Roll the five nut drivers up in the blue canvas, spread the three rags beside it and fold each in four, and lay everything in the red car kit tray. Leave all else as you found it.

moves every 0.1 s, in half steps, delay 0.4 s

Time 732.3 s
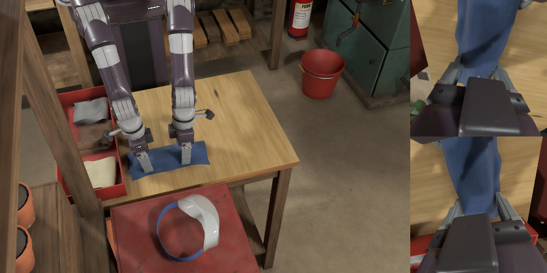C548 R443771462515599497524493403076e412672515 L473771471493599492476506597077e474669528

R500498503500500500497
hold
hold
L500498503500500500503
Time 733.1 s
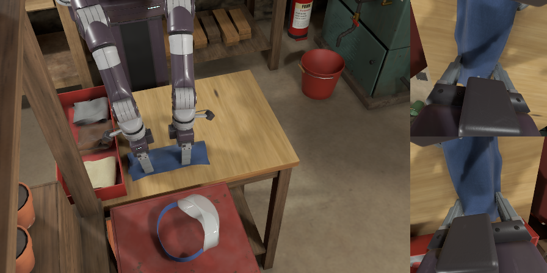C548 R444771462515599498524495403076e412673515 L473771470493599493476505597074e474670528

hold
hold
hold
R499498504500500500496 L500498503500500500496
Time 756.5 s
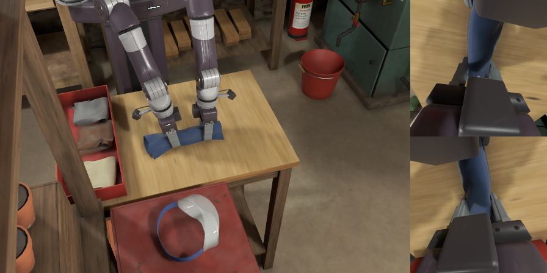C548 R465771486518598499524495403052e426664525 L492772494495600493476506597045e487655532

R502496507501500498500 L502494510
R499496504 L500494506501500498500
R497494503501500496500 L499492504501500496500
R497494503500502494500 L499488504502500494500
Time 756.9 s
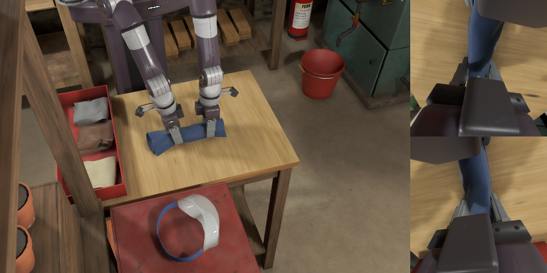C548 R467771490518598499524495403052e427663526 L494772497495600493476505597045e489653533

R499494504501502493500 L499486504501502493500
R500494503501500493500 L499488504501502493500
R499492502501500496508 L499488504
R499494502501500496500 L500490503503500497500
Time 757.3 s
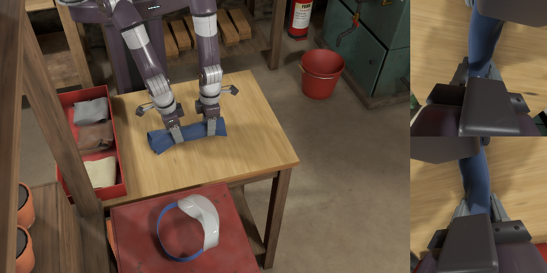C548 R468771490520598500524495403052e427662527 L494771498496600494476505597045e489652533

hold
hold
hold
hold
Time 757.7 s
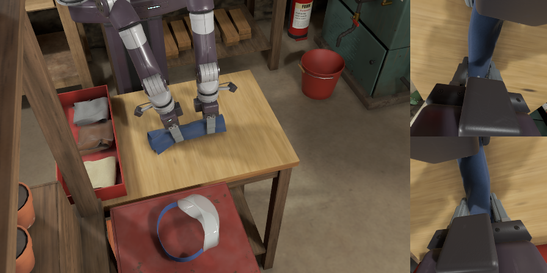C548 R468770491524597501524495403051e426662526 L494769499500600494476506597044e487650533

hold
hold
hold
R497496500500502500508
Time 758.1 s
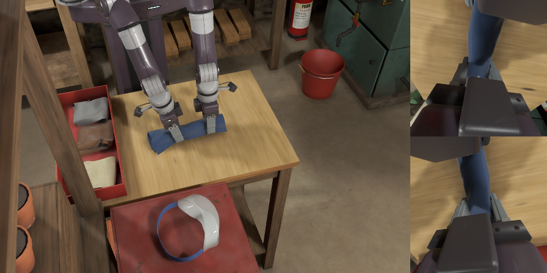C548 R468770491525597501524495403051e426662526 L494769499501600495476505597044e487650533

hold
hold
hold
hold
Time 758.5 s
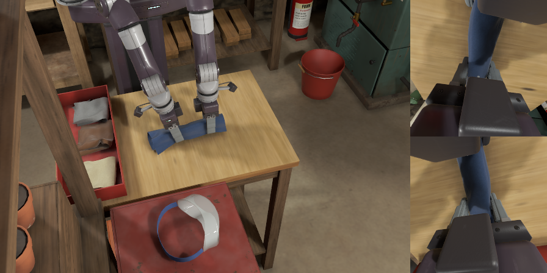C548 R468770491525597501524495403051e426662526 L494769499501600495476505597044e487650533

L499498502498500499497
hold
hold
hold
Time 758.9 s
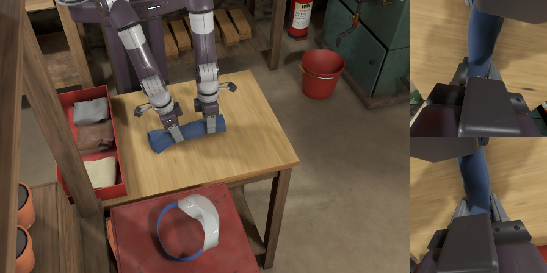C548 R468770491525597501524495403051e426662526 L494769499501600495476505597044e487650533

R497498503499500502508 L497496503500500500497
hold
R499498502498500499508 L499496502500500500497
R499498502
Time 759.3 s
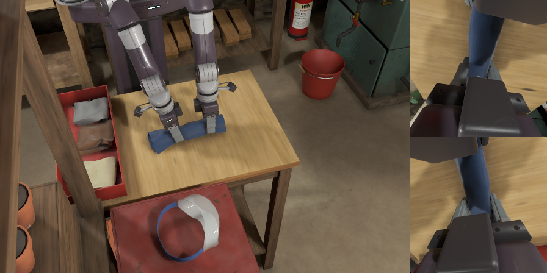C548 R468770491525597501524495403051e426662526 L494769499501600494476506597042e486650533

R499498502500500500508
hold
hold
R499498502501500498500 L499496502501500498500
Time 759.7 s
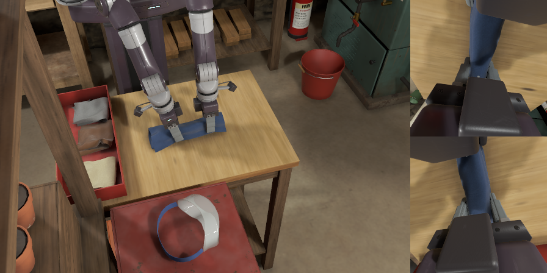C548 R468770491525597500524494403049e426661526 L494768499501600495476506597037e486649533

R499496502501500496500 L499494502
R497498500500500497508 L499496502500500497500
hold
R499498502500502500508
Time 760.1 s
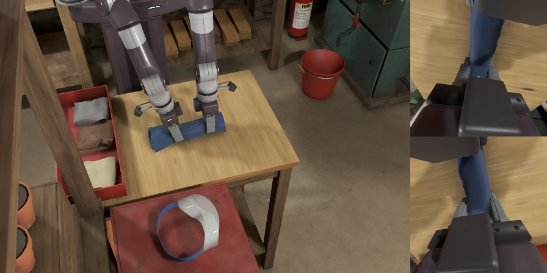C548 R468770491525597501524495403049e426661526 L494768499501600495476505597037e487649533

hold
R499498502500500500500
hold
L499498502500500500503
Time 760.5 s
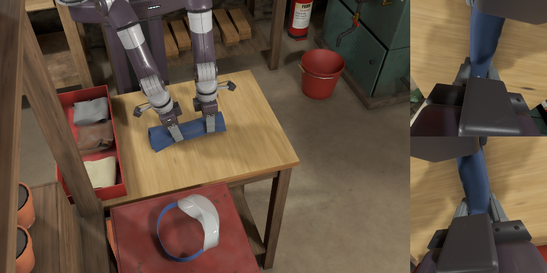C548 R468770491526597501524494403048e425661526 L494768499503600495476506597037e486649533

hold
R499498502500500500508
L499496502
R499498502500500500508 L499494502500500503500
L499492502
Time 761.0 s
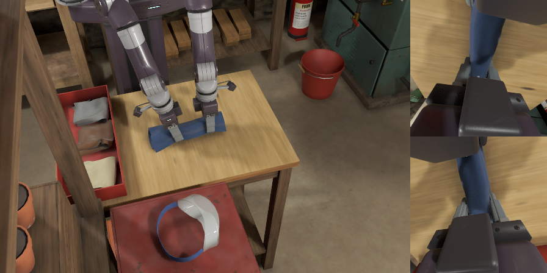C548 R468769491526597501524495403048e425661526 L494768499503600495476506597040e486649533

L500490500499500504500
R497500503500500500508 L500486500499500504500
L500482500500500506500
R499502502500500500508 L499484502500500506500
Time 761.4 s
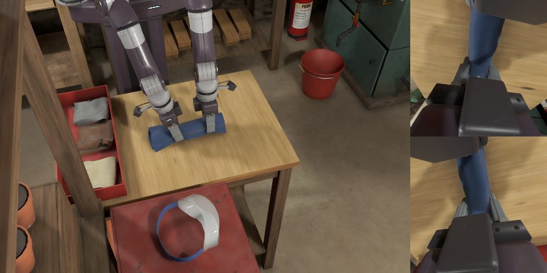C548 R468769491526597501524495403047e425661526 L494768499502600495476505597040e486649533

L500486503500500506495
hold
L500494500500500503495
R497502503
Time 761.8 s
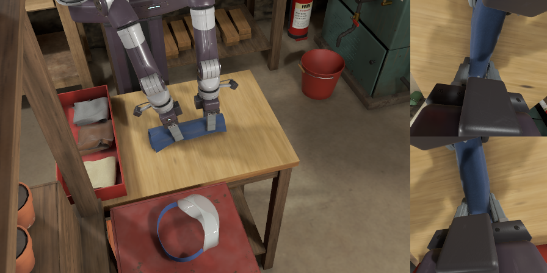C548 R468769491526597501524494403046e425661526 L495765499498600495476505597040e488647534

L500498500499500502494
L499498502
hold
hold
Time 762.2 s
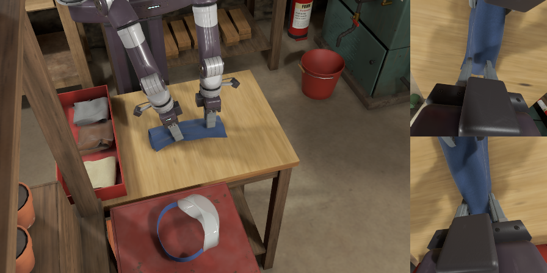C548 R468769491526597500524494403045e425661526 L495763499495600495476504597030e489646535

R499498502500500500500
hold
hold
hold
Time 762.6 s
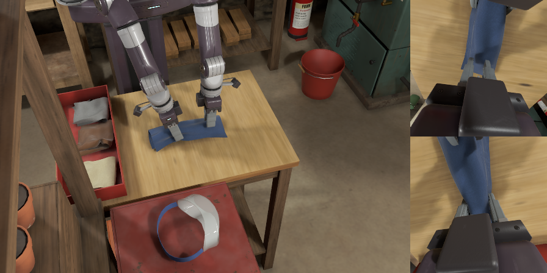C548 R468769491526597500524494403044e425661526 L495763499495600495476504597024e489646535

hold
R499500502500500500510 L499496502500500500512
R499502502502500501520 L499494502500500500524
L499492502
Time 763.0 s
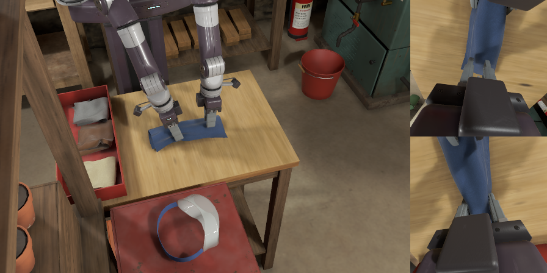C548 R468769491526597500524494403044e425660526 L495763499495600495476504597024e489646535

R499498502500500503511 L497490503500500500512
R497496500 L497488503
R499496502499500502507 L497488503500500500515
R499498502497500503500 L499486502
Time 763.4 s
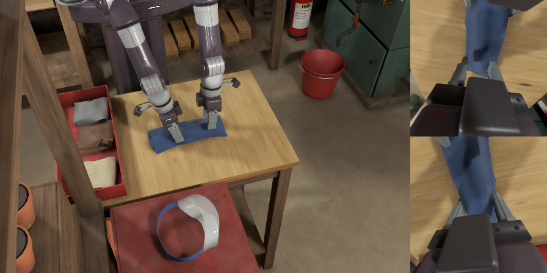C548 R468769491525597501524494403064e425661526 L495763499495600495476504597048e489645535

R499500502499500504508 L499482502497500500515
R499502502499500504500 L499484502
R497504503499500504500 L497486503
R497502503499500504500
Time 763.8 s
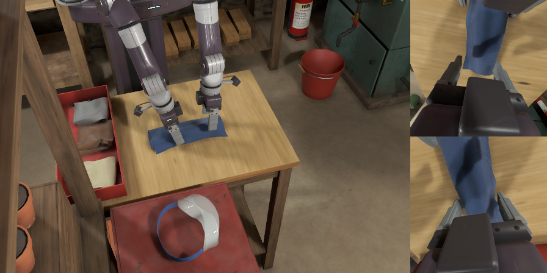C548 R468769491524597501524495403082e426661526 L495761499494600495476504597075e489643535

R499500502 L497496503498500499504
R499500502499502502500
R499502502499502502500 L499498502
R499500502499500502500
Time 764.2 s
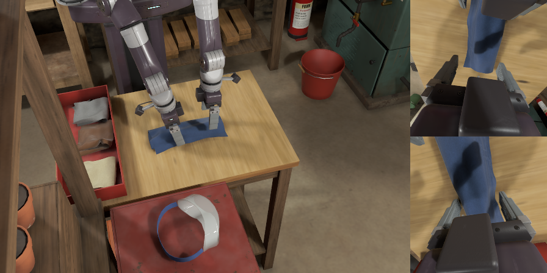C548 R468770491520598500524495403090e427661527 L495758499494600493476505597090e489641536

hold
hold
R496498502500500500497
R496498502500500500496
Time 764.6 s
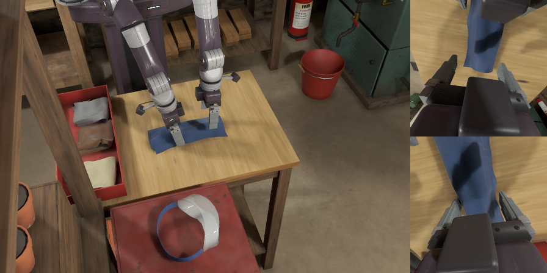C548 R468770491519598499524495403090e428662527 L495758499495600493476506597094e489640537

R499500502500500500497
hold
R499498502500500500497
R497498503
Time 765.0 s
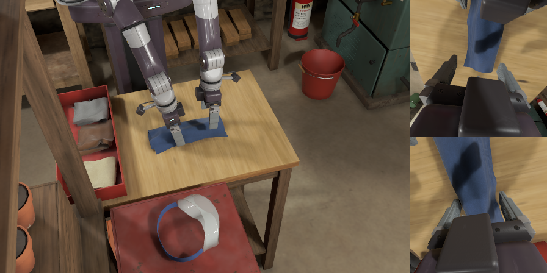C548 R468770491518598499524494403087e428662527 L495758499495600493476506597094e489640537

R497498503500500500497
hold
R499498502500500500497
hold
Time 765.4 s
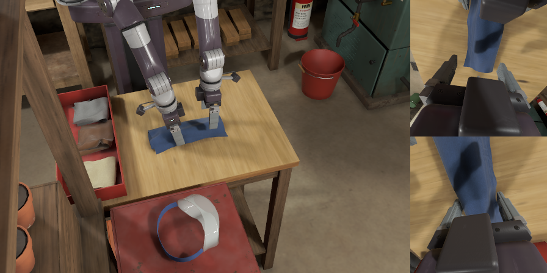C548 R468771491518598499524495403081e428662527 L495758499495600493476506597094e489640537

R499498502500500500497
hold
R499498502500500500497
hold
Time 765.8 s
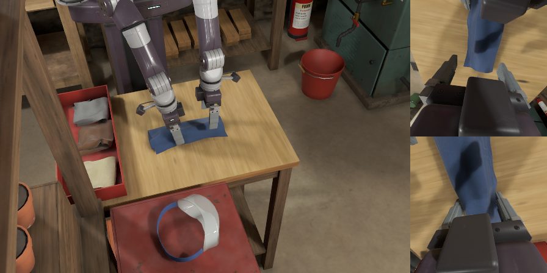C548 R468771491518598499524495403075e428662527 L495758499495600493476506597094e489640537

R499498502500500500497
hold
hold
hold
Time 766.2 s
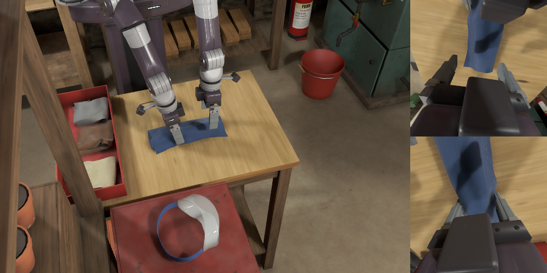C548 R468771491518598499524495403069e428662527 L495758499495600493476506597094e489640537

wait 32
R496498502498500499497
R497498503498500499496
R497498503500500500497
hold
R499498502500500500497
